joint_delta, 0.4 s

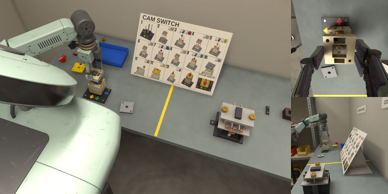R joints -86 109 67 123 62 97 -133, 563 112 145, 0 0 -100, 100 0 0, 57. Torso joints 581. Base. Camera -18 -299 885, 57 17 -80, 32 -95 2

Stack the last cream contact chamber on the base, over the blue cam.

R496479542531539468492496 B500500500
